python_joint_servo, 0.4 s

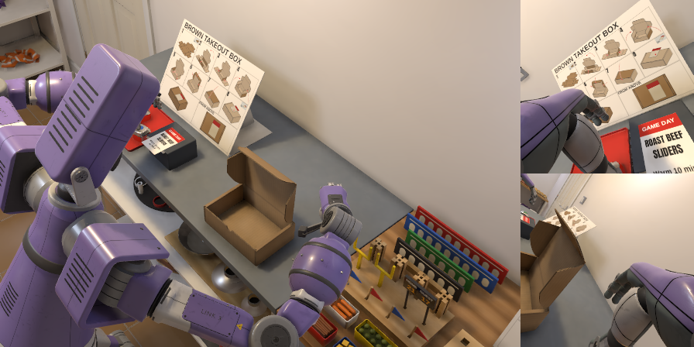R joints 76 56 -44 90 98 -50 -34, 593 -219 189, 29 27 -92, 59 71 39, 63, tips 15 8 125, 21 85 125, 4 85 125, -13 86 121. L joints 85 94 -75 116 44 -47 62, 474 451 139, 20 7 -98, -93 -30 -21, 83, tips 15 2 125, 21 -96 126, 4 -96 126, -12 -96 122. Torso joints 470. Base. Camera -172 -866 1272, 46 55 -69, 77 -63 1
right.servo_j([1.322, 0.983, -0.767, 1.577, 1.703, -0.878, -0.589])
right.gripper.move(0.063)
right.move_thumb(0.015, 0.008, 0.125)
right.move_index(0.021, 0.085, 0.125)
right.move_middle(0.004, 0.085, 0.125)
right.move_ring(-0.013, 0.086, 0.121)
left.servo_j([1.478, 1.635, -1.300, 2.027, 0.768, -0.826, 1.076])
left.gripper.move(0.083)
left.move_thumb(0.015, 0.002, 0.125)
left.move_index(0.021, -0.096, 0.126)
left.move_middle(0.004, -0.096, 0.126)
left.move_ring(-0.012, -0.096, 0.122)
torso.move(0.470)
base.move(0.000, 0.000, 0.000)

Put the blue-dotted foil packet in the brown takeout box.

right.servo_j([1.321, 0.983, -0.766, 1.575, 1.705, -0.878, -0.593])
left.servo_j([1.478, 1.635, -1.300, 2.029, 0.768, -0.829, 1.077])
base.move(0.000, 0.050, 0.000)
